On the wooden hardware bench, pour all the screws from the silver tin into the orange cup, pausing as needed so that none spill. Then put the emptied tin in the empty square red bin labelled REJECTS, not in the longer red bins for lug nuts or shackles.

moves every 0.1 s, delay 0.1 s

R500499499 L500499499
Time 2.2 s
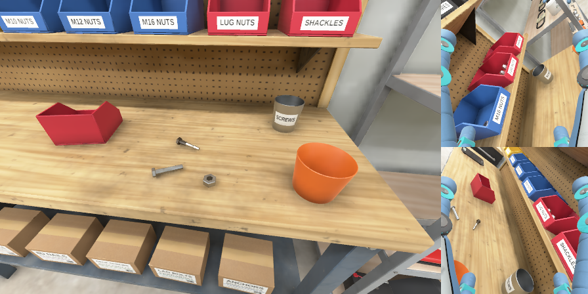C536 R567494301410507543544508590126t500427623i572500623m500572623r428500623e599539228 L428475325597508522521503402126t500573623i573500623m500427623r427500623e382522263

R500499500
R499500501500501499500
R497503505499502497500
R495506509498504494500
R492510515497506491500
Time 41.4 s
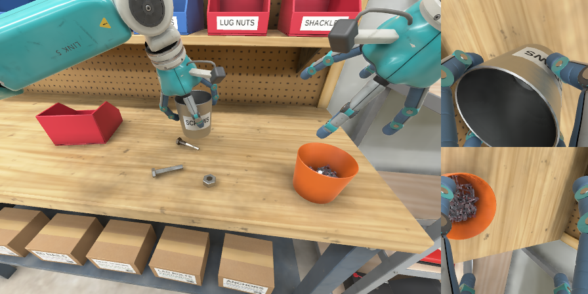C536 R549527317493584554564463567126t500427623i573500623m500573623r427500623e610513258 L479542347518590540538531413076t500546623i546500623m500457623r456500623e408513291

L453484513501490500500i483502498m499516498r518502497e472491495
L453484513501491501500i483502498m499516498r518502497e474491494
L453484513500491501500i483502498m499516498r518502497e475490494
L452484513500491500500i483502497m499516497r518502497e476489494
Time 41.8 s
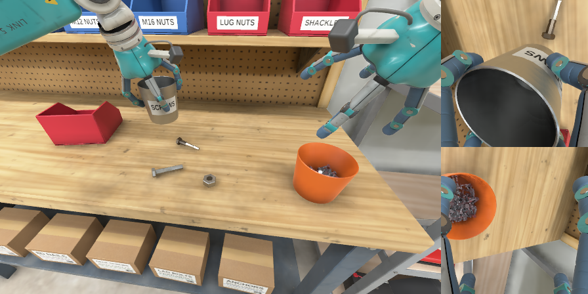C536 R549527317493584554564462567126t500427623i573500623m500573623r427500623e610513258 L458536353512590542550532419076t500546623i546500623m500457623r456500623e396508288

L452485513500491500500i483502497m499516497r518502497e477489493
L453487513500491500500i483502497m499516497r518502497e480489493
L452489514500490500500i483502498m499516497r518502497e481490493
L452491514500490500500t500488498i483502498m499516497r518502497e482491492
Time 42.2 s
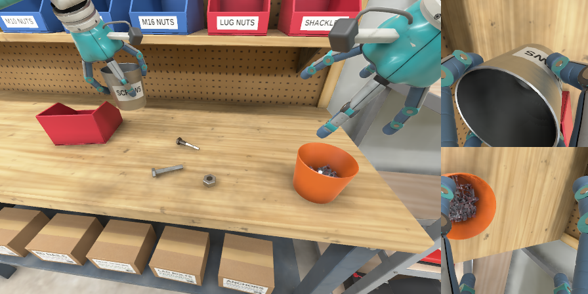C536 R549527317493584554564462567126t500427623i573500623m500573623r427500623e610513258 L437530359506590543561531427076t500546623i546500623m500458623r456500623e386504285

L452494513500491500500i483502498m499516497r518502497e484491492
L452497513500491500500i483502498m499516498r518502497e486492492
R500499499 L453500512501491500500i483502498m499516498r518502497e488494493
L458502511501492500500i483503498m498516497r518503497e490496494
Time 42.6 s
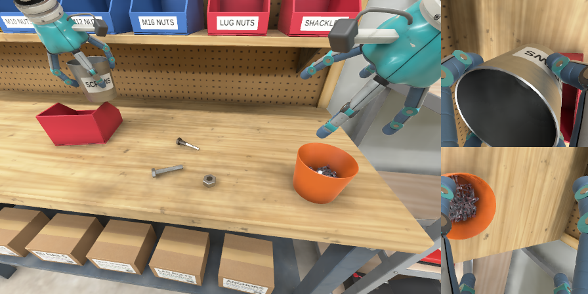C536 R549527317493584554564462567126t500427623i573500623m500573623r427500623e610513258 L416529365500590543570531436076t500546623i546500623m500457623r456500623e380500281

L465502509500493500500t500489499i483503498m498516497r518503497e493497495
L476502506500495500500i483503498m498516497r518503497
L485501504i483503498m498516497r518503497
L492500501500499500500i483503498m498516497r518503497
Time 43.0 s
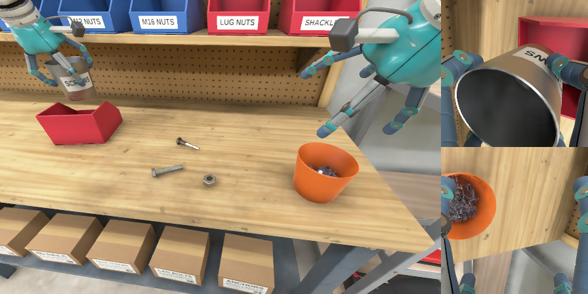C536 R549527317493584554564462567126t500427623i573500623m500573623r427500623e610512258 L402530369496590544576531443076t500546623i546500623m500457623r456500623e378499280

Li483503498m498516497r518503497
Lt500488499i483503498m498516498r518503497
Li483503498m498515498r518503497
Li483503498m498515498r518503497
L500501499i483503498m498516497r518503497
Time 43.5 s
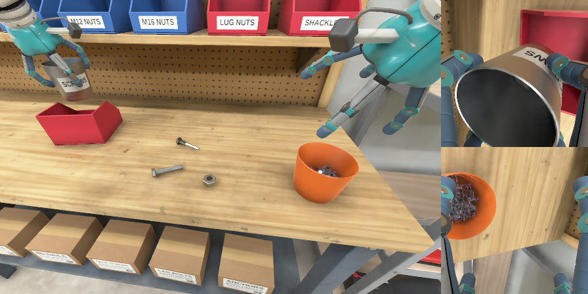C536 R549527317493584554564462567126t500427623i573500623m500573623r427500623e610513258 L401530369496590544576531443076t500546623i546500623m500457623r456500623e378499280

L500505499i483503498m498516498r518503497
L500513499499500500500i483503498m498515498r518503497
L499522499498500500500i483503498m498515498r518503497
L499529499i483503498m498515498r518503497
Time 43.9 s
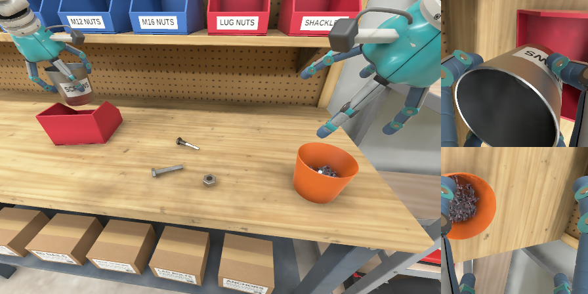C536 R549527317493584554564462567126t500427623i573500623m500573623r427500623e610513258 L401537369496591542576530443076t500546623i546500623m500457623r456500623e379501279

L499532499499500499500i484503498m498515498r518503497
L499531499i484503498m498515498r518503497
L500528499i484503498m498515498r518503497e507514497
L500522499i484503498m498515498r519503497
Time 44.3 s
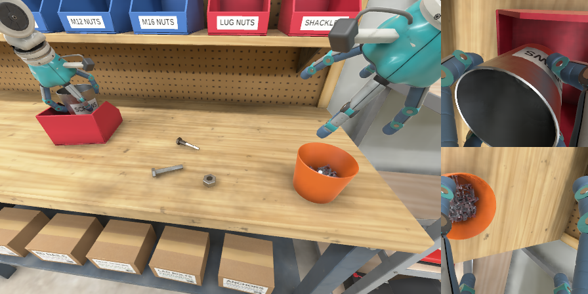C536 R549527317493584554564462567126t500427623i573500623m500573623r427500623e610512258 L401552369497591541577528442076t500546623i546500623m500457623r456500623e381506278

L500515499i484503498m498515498r519503497
L500508499i484503498m498515498r518503497
L500503499i484503498m498515498r518503497
L500500499i484504498m498515498r518503497
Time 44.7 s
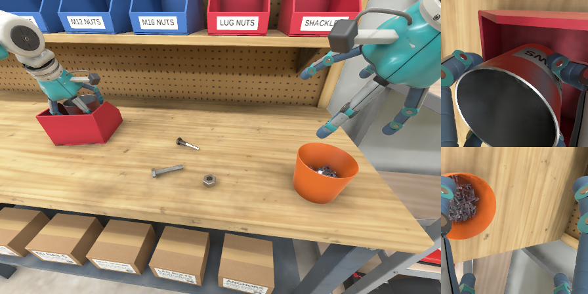C536 R549527317493584554564462567126t500427623i573500623m500573623r427500623e610513258 L401556369497591541577529443076t500546623i546500623m500457623r456500623e382508277

Li484504498m498515498r519504497
Li484504498m498515498r519504497
Li484504498m498515498r519504497
Lt500491499i488503499m498511498r514503498
Lt500497500i496501500m499504500r505501500
Lt500501500i501500500m500499500r499500500
Lt500502500i502500500m500498500r498500500
Lt500503500i503500500m500497500r497500500
Lt500504500i504500500m500496500r496500500
Lt500511500i511500500m500486500r487500500
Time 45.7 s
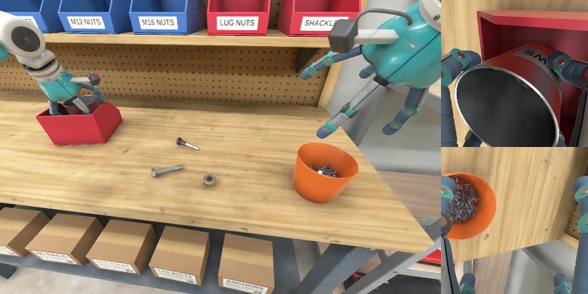C536 R549527317493584554564462567126t500427623i573500623m500573623r427500623e610513258 L401556369497591541577529442082t500550623i549500623m500454623r453500623e382508277

Lm500486500r487500500
hold
hold
hold
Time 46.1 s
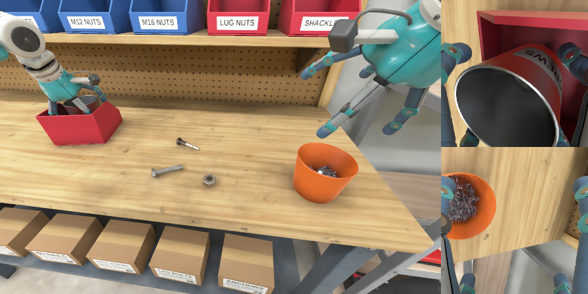C536 R549527317493584554564462567126t500427623i573500623m500573623r427500623e610513258 L401556369497591541577529443106t500560623i559500623m500440623r440500623e382508277

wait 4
L500497499
L500495499
L500489499
L500481498
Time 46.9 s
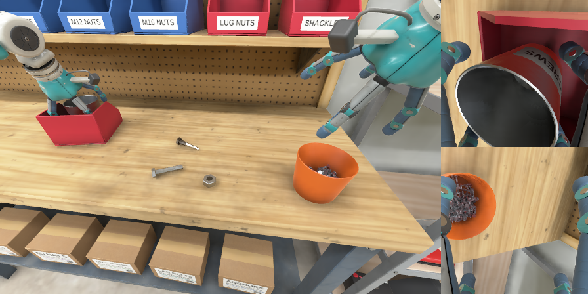C536 R549527317493584554564462567126t500427623i573500623m500573623r427500623e610513258 L401555369497591541577529442106t500560623i560500623m500440623r440500623e381508277

L500473496
L500466495
L500461494e493488502
L501458493t500503500i503500500m500497500r497500500e494487503
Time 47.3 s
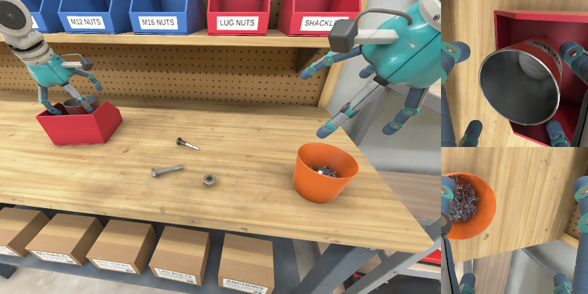C536 R549527317493584554564462567126t500427623i573500623m500573623r427500623e610513258 L401543367497591541577529443106t500560623i560500623m500440623r440500623e378503278

L501458492t500511500i512500500m500489500r489500500e493485502
L500459493t500509501i513500500m500488500r488500500e494484503
L500469494t500508500i509500500
L500480496t500504500
